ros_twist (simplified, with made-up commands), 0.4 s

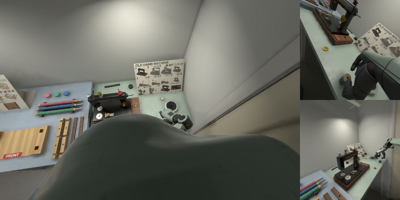R 330 -247 56, 1 1 -100, 97 24 1, 20, tips 22 29 128, 23 84 130, 8 53 89, -13 49 79. Base. Camera 90 -23 982, 43 -17 -89, -36 -93 0

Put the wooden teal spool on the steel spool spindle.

twist: {linear: {x: 0.000, y: 0.000, z: -0.006}, angular: {x: 0.00, y: 0.00, z: 0.00}}
gripper: {position: 0.020}
thumb: {thumb_x: 0.000, thumb_y: 0.000, thumb_z: 0.000}
index: {index_x: 0.000, index_y: 0.000, index_z: 0.000}
middle: {middle_x: 0.000, middle_y: 0.000, middle_z: 0.000}
ring: {ring_x: 0.000, ring_y: 0.000, ring_z: 0.000}
cmd_vel: {linear: {x: 0.000, y: 0.000}, angular: {z: 0.000}}
